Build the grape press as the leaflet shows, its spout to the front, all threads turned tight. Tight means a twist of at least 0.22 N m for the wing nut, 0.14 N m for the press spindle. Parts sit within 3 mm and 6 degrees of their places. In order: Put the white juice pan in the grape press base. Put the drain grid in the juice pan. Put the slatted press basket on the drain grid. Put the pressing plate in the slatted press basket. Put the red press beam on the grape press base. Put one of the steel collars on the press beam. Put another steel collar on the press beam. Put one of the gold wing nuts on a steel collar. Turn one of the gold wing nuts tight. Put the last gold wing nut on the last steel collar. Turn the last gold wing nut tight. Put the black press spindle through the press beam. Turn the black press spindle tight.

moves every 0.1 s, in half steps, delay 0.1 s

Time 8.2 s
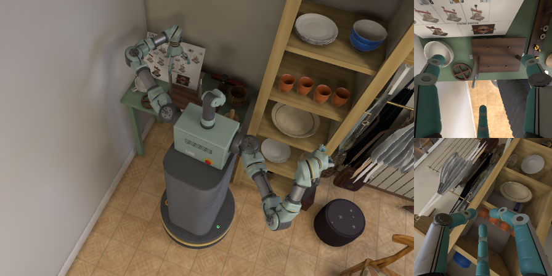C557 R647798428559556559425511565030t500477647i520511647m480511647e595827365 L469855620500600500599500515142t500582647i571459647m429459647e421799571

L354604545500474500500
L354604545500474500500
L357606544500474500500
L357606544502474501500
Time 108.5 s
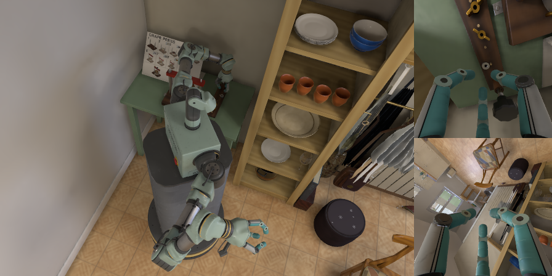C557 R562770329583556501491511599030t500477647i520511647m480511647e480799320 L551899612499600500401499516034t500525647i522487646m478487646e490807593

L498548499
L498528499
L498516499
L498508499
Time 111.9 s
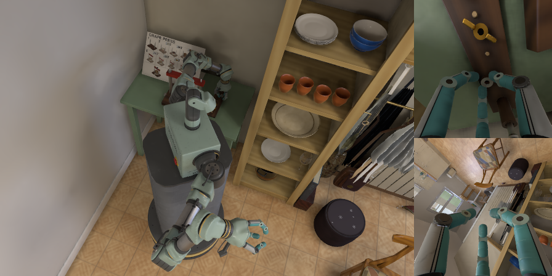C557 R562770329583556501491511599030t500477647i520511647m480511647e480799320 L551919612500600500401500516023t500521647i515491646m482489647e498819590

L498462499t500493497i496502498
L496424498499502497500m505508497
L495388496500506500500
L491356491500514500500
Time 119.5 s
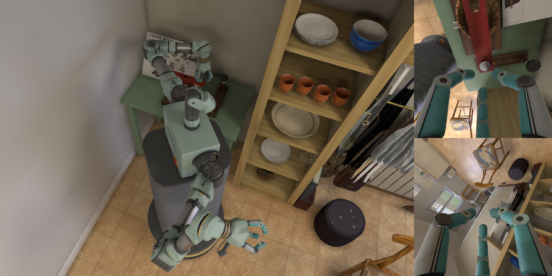C557 R561770329583556501491511599030t500477647i520511647m480511647e480799320 L516854591504600500506499600037t500527647i523487646m477487647e444797584

L554472474503600503500
L543496478503602503500
L536516484502602501500
L528534486502604501500
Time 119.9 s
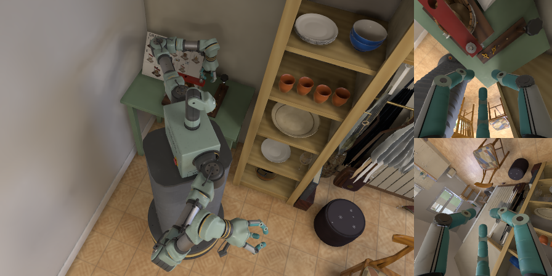C557 R561770329583556501491511599030t500477647i520511647m480511647e480799320 L525848587503600500555498583037t500527647i523487646m477487647e454796588

L526548487502604501500
L521562488502604501500
L518574490502602501500
L517588492502602501500
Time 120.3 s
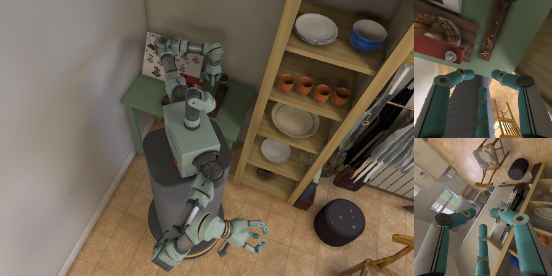C557 R561770329583556501491511599030t500477647i520511647m480511647e480799320 L529855585502600500591499542037t500527647i523487646m477487647e458796590

L514604493502602501500
L512622492502600501500
L510642493502596501500
L507654494500582500500
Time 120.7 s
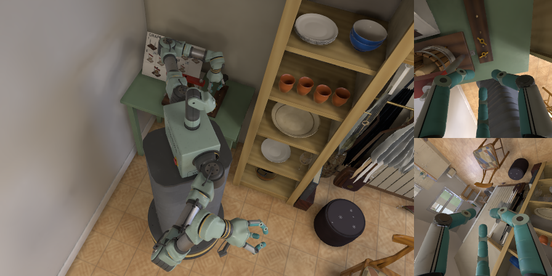C557 R561770329583556501491511599030t500477647i520511647m480511647e480799320 L532870584501600500599499488037t500527647i523487646m477487647e463799591

L504658495500564500500e550536510
L502642496500544500500e552538506
L499618497500526500500e548532505
L499586497
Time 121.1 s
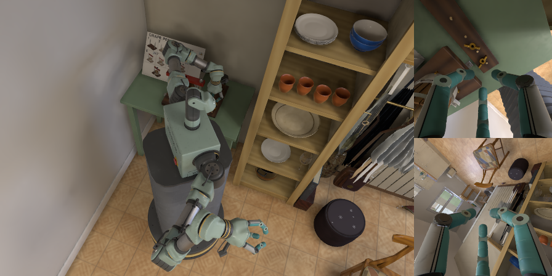C557 R561770329583556501491511599030t500477647i520511647m480511647e480799320 L533894583500600499587500451037t500527647i523487646m477487647e470805592

L499558497501506498500
L499536497
L498520499
L498510499
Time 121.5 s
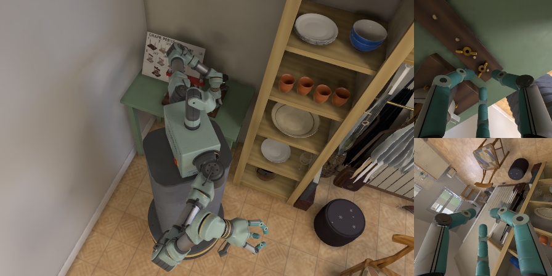C557 R562770329583556501491511599030t500477647i520511647m480511647e480799320 L533906583500600499584500446037t500527647i523487646m477487647e475808593

hold
hold
hold
L500498500
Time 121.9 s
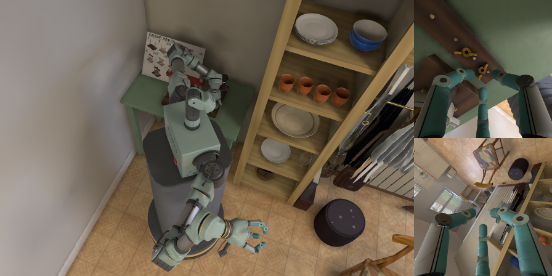C557 R561770329583556501491511599030t500477647i520511647m480511647e480799320 L533908583500600500584500446037t500527647i523487646m477487647e476809593

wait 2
L498516499500492500500
L498532499500486500500
L498550499500486500500
L498554499500490500500
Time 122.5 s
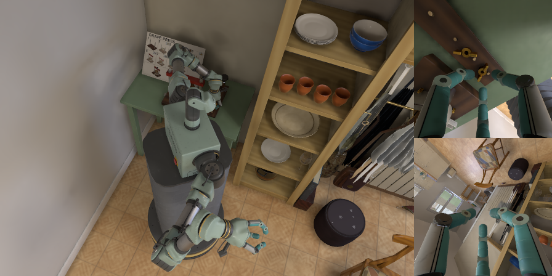C557 R561770329583556501491511599030t500477647i520511647m480511647e480799320 L533910583500600500586500450037t500527647i523487646m477487647e476810593

L498548499
L498538499
L500522500
hold
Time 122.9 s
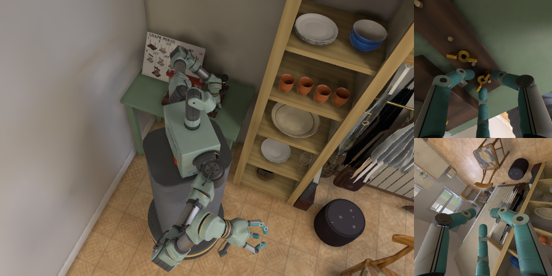C557 R562770329583556501491511599030t500477647i520511647m480511647e480799320 L533918583500600500588500452037t500527647i523487646m477487647e480813592

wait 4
L498498499
hold
hold
Lt500494500i496502500m505503500
hold
Lt500494500i496502500
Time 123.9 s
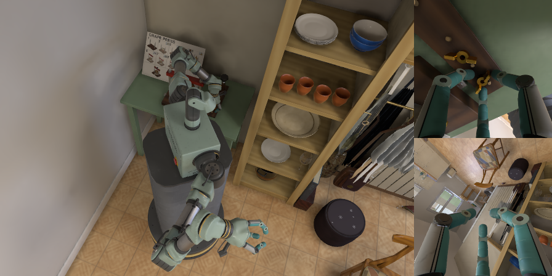C557 R561770329583556501491511599030t500477647i520511647m480511647e480799320 L533919583500600500588500452035t500526647i522487646m478487647e480814592

Lt500494500i496503500m505503500
Lt500494500i496503500m505503500
Lt500494500i496503500m505503500
Lt500494500i496502500m505503500
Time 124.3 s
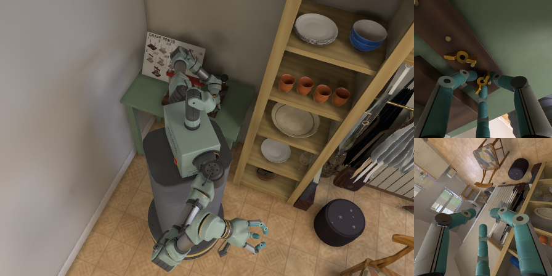C557 R561770329583556501491511599030t500477647i520511647m480511647e480799320 L533919583500600500588500452022t500518647i517490647m484491647e480814592

Li499500500m505503500
Lt500500499i500500499m503502499
Lt500493496i491505495m508505495
Lt500488493i484510491m515508490
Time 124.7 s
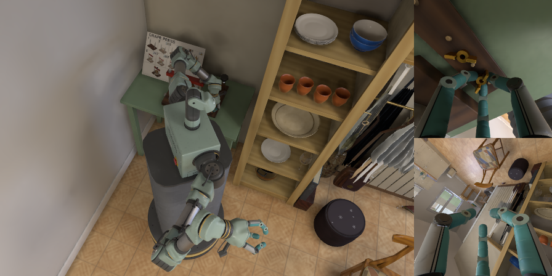C557 R561770329583556501491511599030t500477647i520511647m480511647e480799320 L533919583500600500588500452017t500514648i517490647m486492648e480814592

Lt500485493i482511491m517509490
L498490499i483510491
L498476499m517509490
L497450492500492500500i482510490
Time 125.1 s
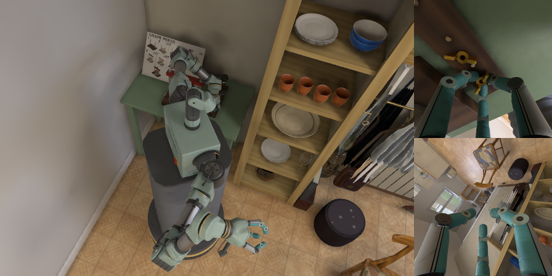C557 R562770329583556501491511599030t500477647i520511647m480511647e480799320 L533919583500600500588500452014t500512646i515492646m487493646e480814592

L497420483500482500500t500487493m518510489
L493390468500462500500
L485366456500442500500t500486493
L472356450500424500500t500486492i481511489m519511488
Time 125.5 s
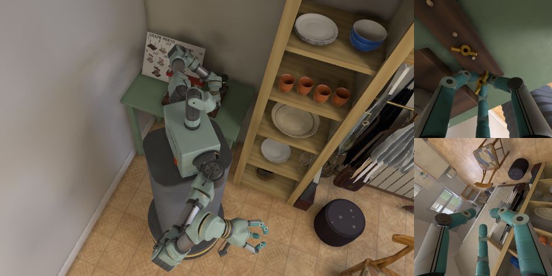C557 R562770329583556501491511599030t500477647i520511647m480511647e480799320 L533912582500600500590500457014t500512646i515491646m487493646e476810593

L460354453499410502500
L447360467499402502500
L434366481499398502500
L421374499499398502500
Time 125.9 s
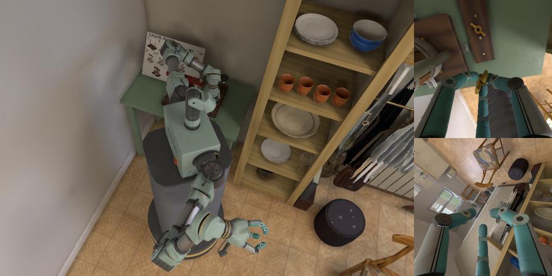C557 R561770329583556501491511599030t500477647i520511647m480511647e480799320 L528887574500600500600500502013t500512646i515491646m487493646e465802591

L409380516500398500500e378458455
L398388535500398500500e371464441
L390396549500398500500e367474430
L382406560499398502500
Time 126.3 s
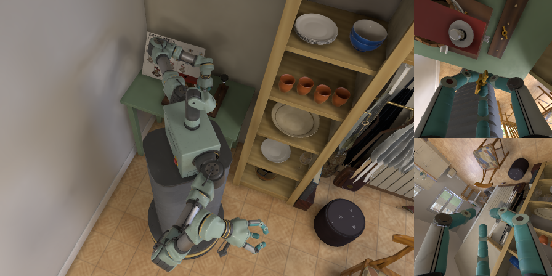C557 R561770329583556501491511599030t500477647i520511647m480511647e480799320 L515868576501600500584499554013t500512646i515491646m487493646e447795585

L380414570499398502500
L378422579499398502500
L378430585500398500500
L378440594500398500500e428484432
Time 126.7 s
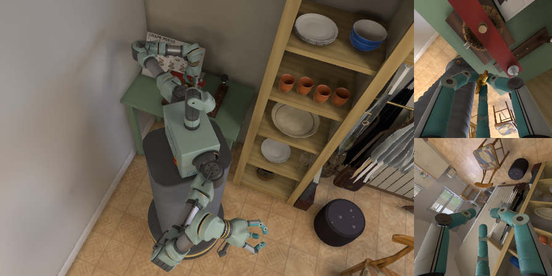C557 R561770329583556501491511599030t500477647i520511647m480511647e480799320 L497855586500600500544500590013t500512646i515491646m487493646e428791573

L376450597500398500500t500486493m520510488e446490445
L379466601500400500500e460498458
L383482598502404501500e472504470
L400506584502418501500e482508481
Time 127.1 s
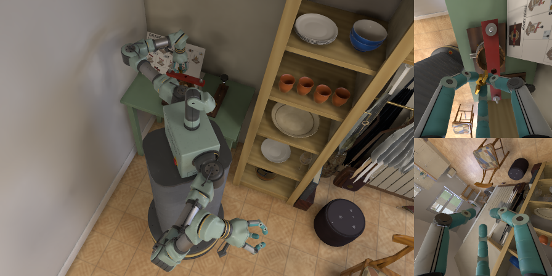C557 R561770329583556501491511599030t500477647i520511647m480511647e480799320 L478846601501600500490500600013t500512646i515491646m487493646e418789564

L425526563501438503500e491518491
L454536538501460503500e494520495
L477536520i480510489e498516499
L492528507e498514499
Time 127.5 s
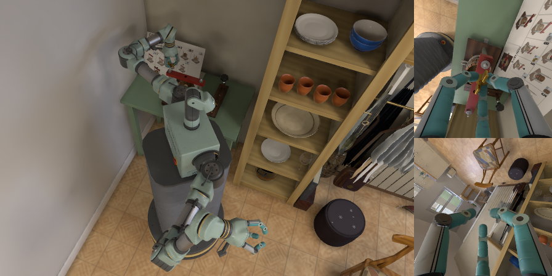C557 R561770329583556501491511599030t500477647i520511647m480511647e480799320 L464849612500600500454500589013t500512646i515492646m487493646e416791561

L499520502500498500500e498512499
Le500504500
L503504499
hold
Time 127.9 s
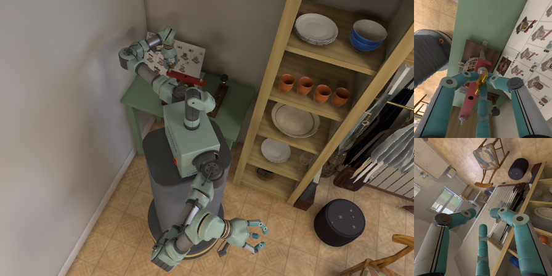C557 R561770329583556501491511599030t500477647i520511647m480511647e480799320 L463853613500600500450500587013t500512646i515491646m487493646e416793561

hold
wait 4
L503498499
L504498500
hold
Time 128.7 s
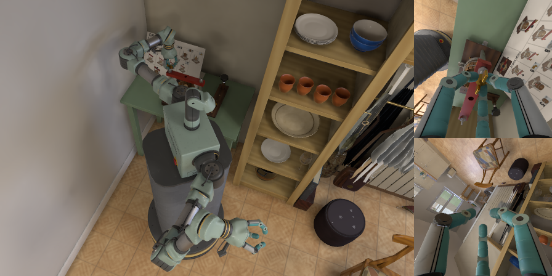C557 R561770329583556501491511599030t500477647i520511647m480511647e480799320 L463853613500600500451500587013t500512646i515491646m487493646e416793561

hold
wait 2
L500500500498500499500
L499506502
L499510502
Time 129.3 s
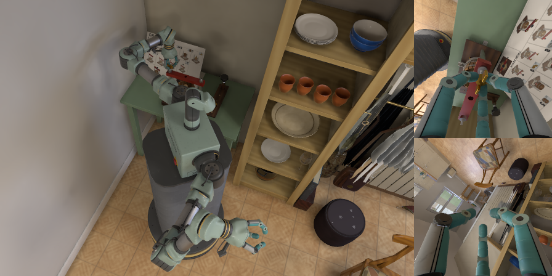C557 R561770329583556501491511599030t500477647i520511647m480511647e480799320 L463854613500600500451500587013t500512646i515491646m487493646e416793562

L499512502498500499500
L502512501t500487493i480511488m521509487
L503512499
L503514499
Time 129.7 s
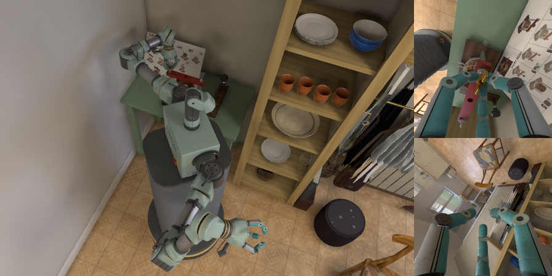C557 R561770329583556501491511599030t500477647i520511647m480511647e480799320 L463856614501600499451501587013t500512646i515491646m487492646e416793562

L501514498
L501514498
L501512498
L501508498
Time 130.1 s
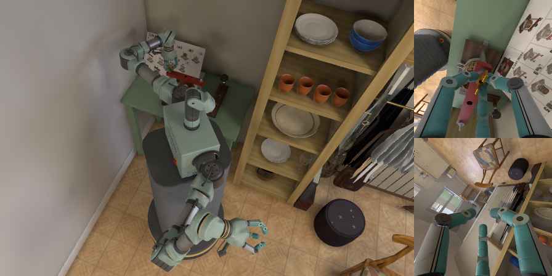C557 R561770329583556501491511599030t500477647i520511647m480511647e480799320 L463858614501600499451501587013t500512646i515491646m488492646e416794562

hold
L503500499
L503498499
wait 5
Lt500493497i489505495m511505495
Lt500499500i499500500m501500500
Lt500502500i501499500m499499500
Lt500503500i502499500m498498500
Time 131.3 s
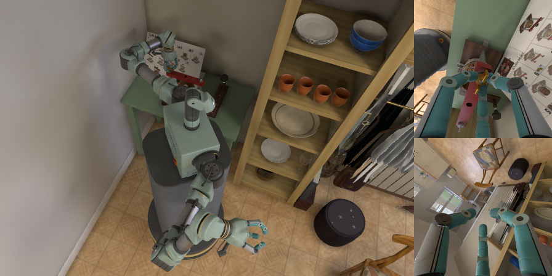C557 R561770329583556501491511599030t500477647i520511647m480511647e480799320 L463859614501600499451501587015t500513647i516491647m487492647e416795562

Lt500504499i503498499m497498499
Lt500509500i507496500m493496500
Lt500517500i514492500m484491500
Lt500518500i513492500m485491500
Lt500513500i508495500m489494500
